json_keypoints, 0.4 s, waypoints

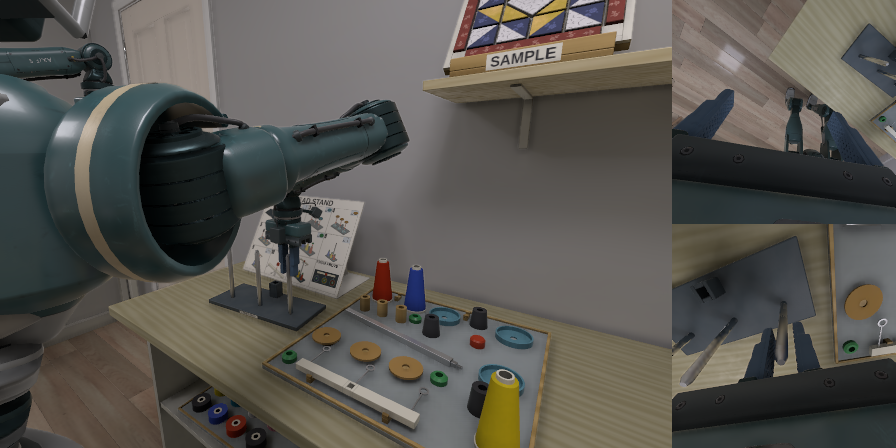R 492 -166 936, 1 1 -100, -42 -91 -1, 22. L 494 308 1231, 0 0 -100, 0 -100 0, 110. Base. Camera -224 -430 1217, 96 20 -22, 20 -98 -1
{"right": {"points": [491.1, -167.2, 1055.5, 500.5, -146.8, 935.9, 483.0, -184.6, 935.3]}, "left": {"points": [494.0, 307.8, 1351.0, 494.2, 242.8, 1231.0, 494.0, 372.8, 1230.9]}, "base": [0.0, 0.0, 0.000]}

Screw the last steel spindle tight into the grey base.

{"right": {"points": [490.9, -166.8, 1055.1, 482.4, -147.2, 935.2, 501.3, -184.2, 935.1]}}
